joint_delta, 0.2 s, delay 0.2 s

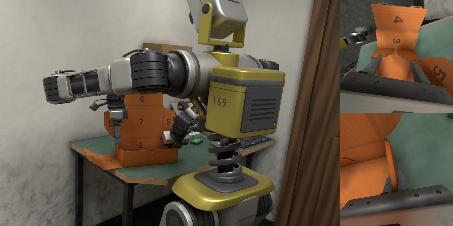R joints 76 31 -118 115 -152 77 -63, 417 -128 822, 55 -11 -83, -20 -98 0, 10. L joints 73 32 -83 92 -101 84 -51, 458 105 904, -2 -9 -100, 94 -35 1, 76. Torso joints 448. Base. Camera -542 572 1257, 79 -57 -21, -57 -82 8

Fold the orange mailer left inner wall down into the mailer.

R495499494496483498505499 L507591494496524477067462 B500500500
